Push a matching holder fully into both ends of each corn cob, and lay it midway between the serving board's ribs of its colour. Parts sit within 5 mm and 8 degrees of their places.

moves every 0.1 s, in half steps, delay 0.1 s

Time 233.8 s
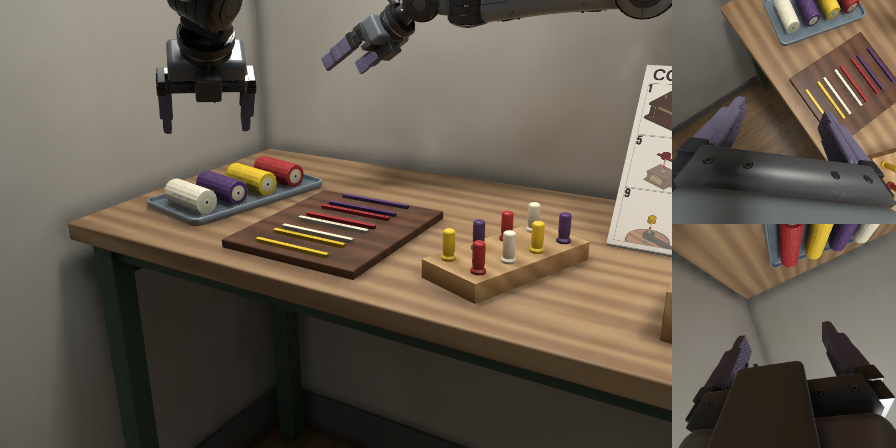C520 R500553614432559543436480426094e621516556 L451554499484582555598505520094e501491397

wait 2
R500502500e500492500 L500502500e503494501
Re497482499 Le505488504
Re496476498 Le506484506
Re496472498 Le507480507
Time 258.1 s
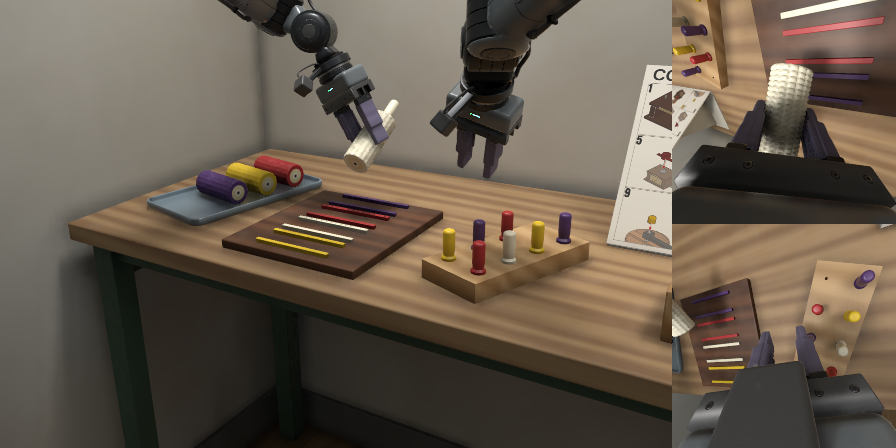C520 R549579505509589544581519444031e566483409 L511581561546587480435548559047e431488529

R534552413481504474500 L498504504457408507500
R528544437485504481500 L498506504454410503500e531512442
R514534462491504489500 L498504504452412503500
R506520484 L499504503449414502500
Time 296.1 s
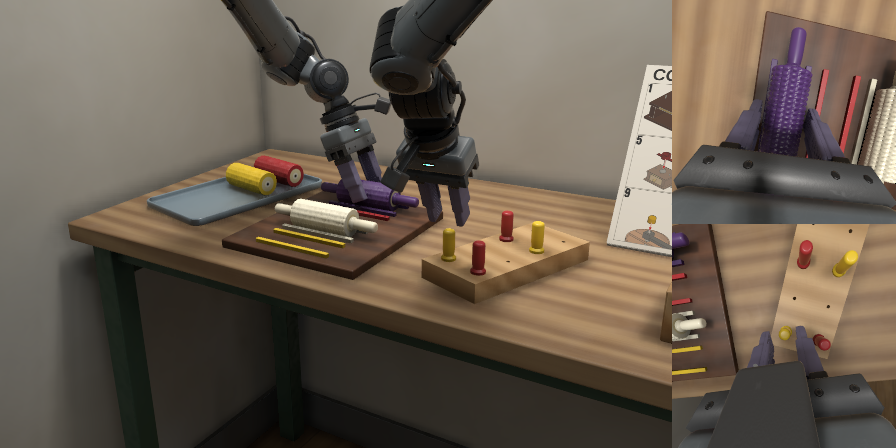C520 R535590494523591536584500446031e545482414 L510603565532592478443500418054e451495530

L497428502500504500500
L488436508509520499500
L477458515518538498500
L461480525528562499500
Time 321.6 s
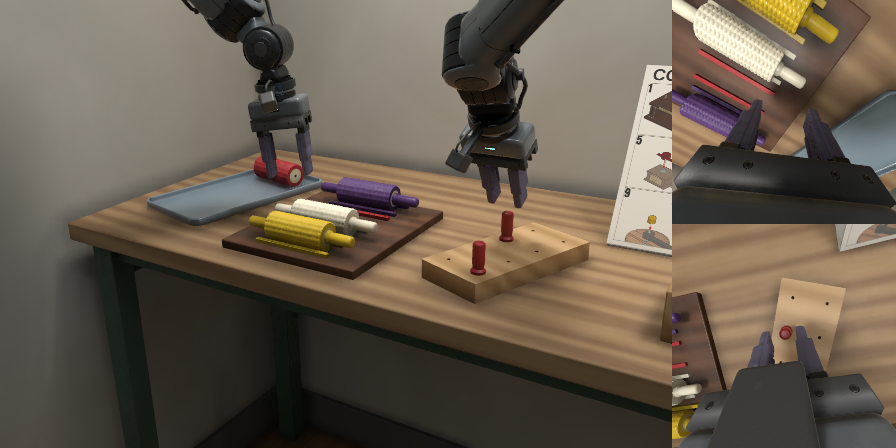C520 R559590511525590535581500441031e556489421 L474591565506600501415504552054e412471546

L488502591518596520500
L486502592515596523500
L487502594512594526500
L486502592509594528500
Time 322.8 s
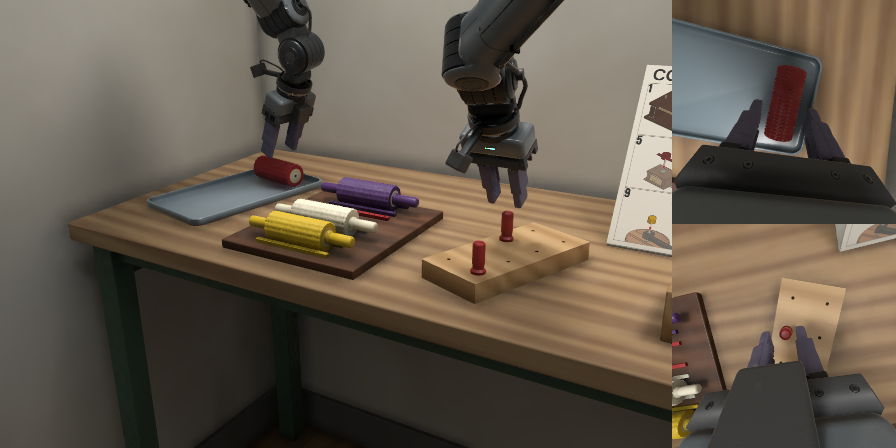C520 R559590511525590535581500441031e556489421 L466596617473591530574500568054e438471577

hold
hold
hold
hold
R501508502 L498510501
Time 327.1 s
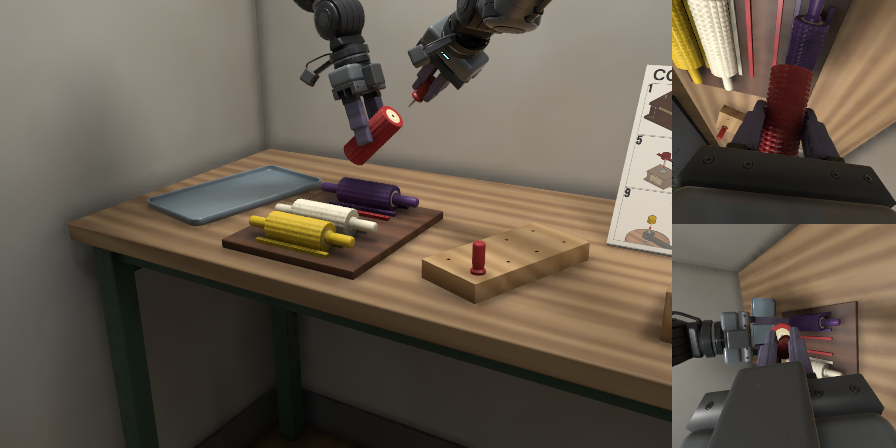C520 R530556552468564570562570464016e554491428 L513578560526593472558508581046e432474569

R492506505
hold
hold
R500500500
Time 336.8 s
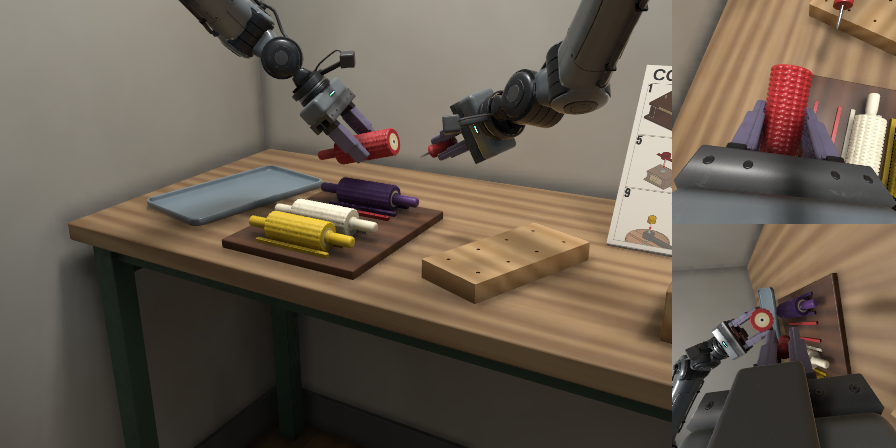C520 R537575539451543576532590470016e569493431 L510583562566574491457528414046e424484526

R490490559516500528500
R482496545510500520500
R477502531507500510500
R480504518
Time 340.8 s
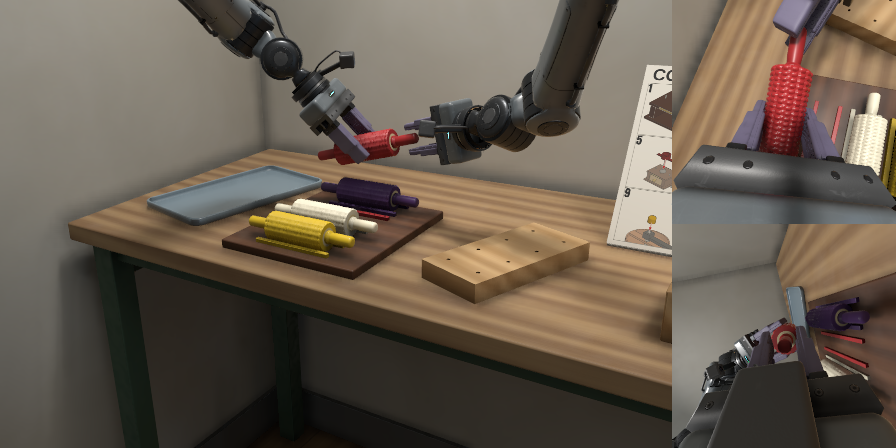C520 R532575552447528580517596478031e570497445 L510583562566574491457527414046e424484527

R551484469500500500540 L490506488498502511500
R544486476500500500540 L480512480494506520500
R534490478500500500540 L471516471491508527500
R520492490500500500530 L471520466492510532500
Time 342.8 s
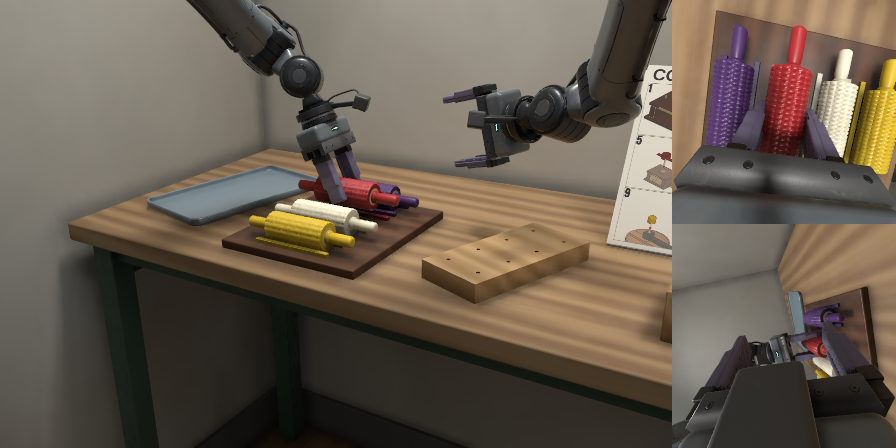C520 R544571544447528580517596478094e575495437 L500604551533592477443500418046e433489531

L500522500500500500508
L500512500
hold
hold
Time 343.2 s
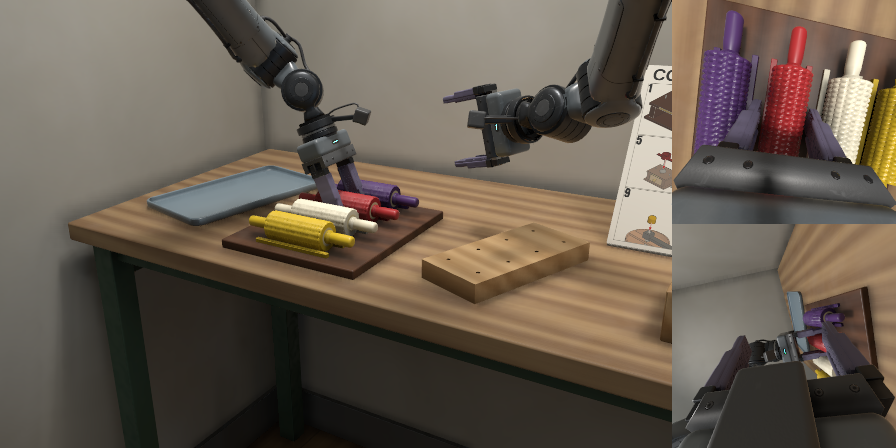C520 R544571544447528580517596478094e575495437 L500606551533592477443500418054e435490532

hold
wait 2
L500490500
L500478500
L497456499e467484497
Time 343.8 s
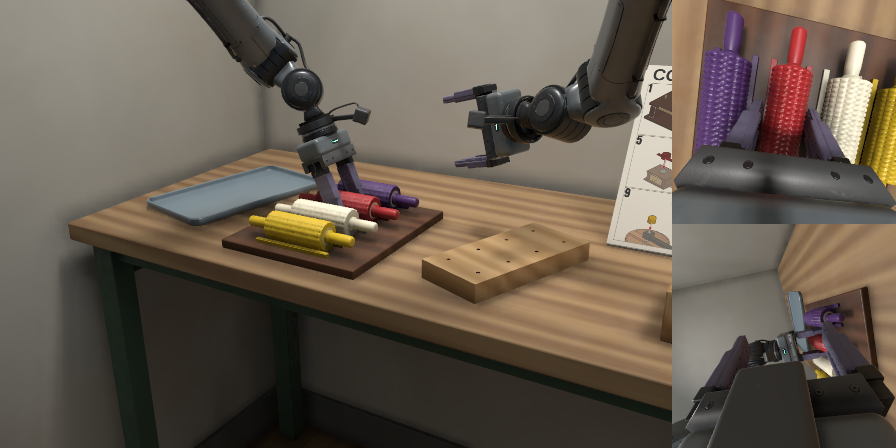C520 R544571544447528580517596478094e575495437 L500604551533592477443500418054e434489531

L498434501
L493420504502506499500
L488416508505514497540
L482414512506520494500
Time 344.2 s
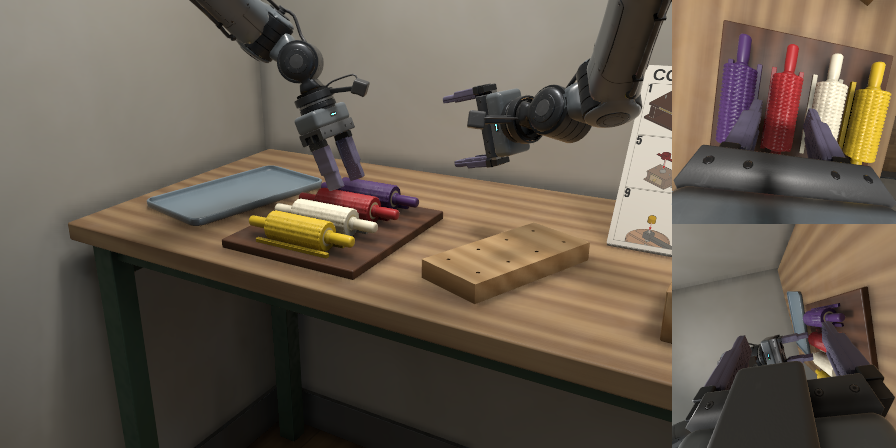C520 R544571544447528580517596478094e575495437 L499589552533592477440501420054e423483531

L479420516507524493500
L483444514507520496500
L490468507503512498500
hold
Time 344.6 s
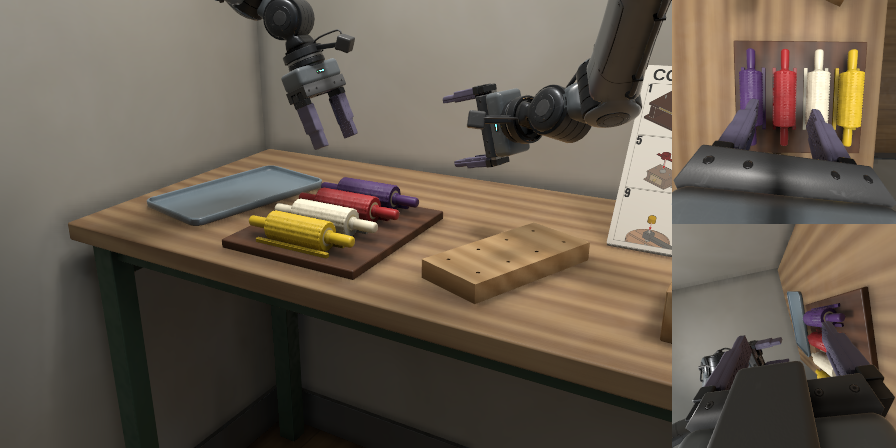C520 R544571544447528580517596478094e575495437 L495574554532592477429508430077e415477534

L498496501
hold
L500500500
hold
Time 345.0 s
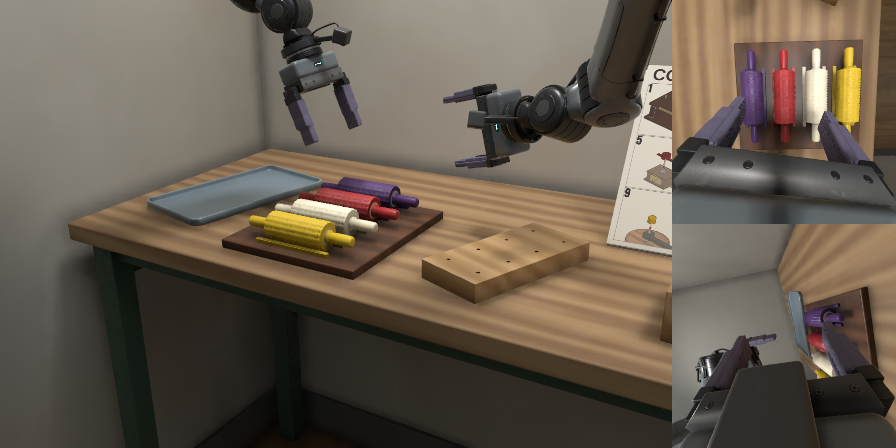C520 R544571544447528580517596478094e575495437 L495573554533592477428508431094e415477534

hold
hold
hold
hold
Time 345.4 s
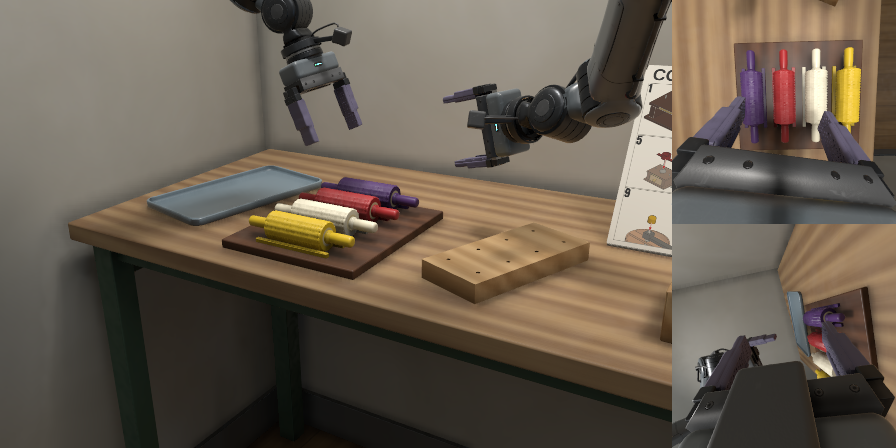C520 R544571544447528580517596478094e575495437 L495573554533592477428508431094e415477534

hold
hold
hold
hold
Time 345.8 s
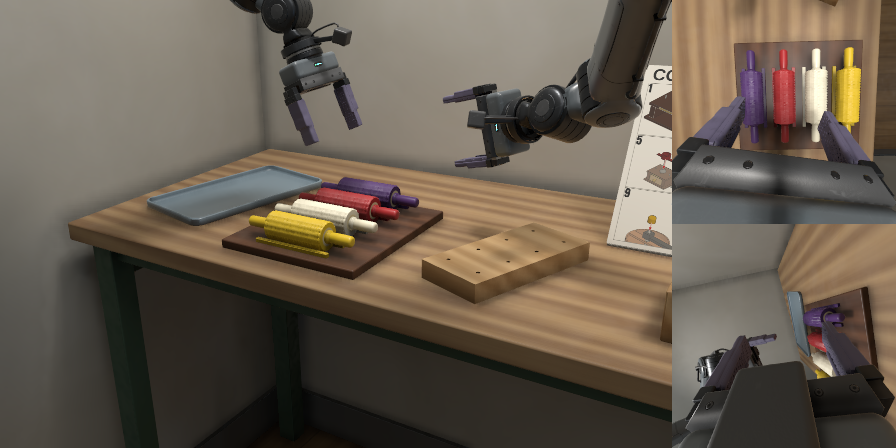C520 R544571544447528580517596478094e575495437 L495573554533592477428508431094e415477534

done
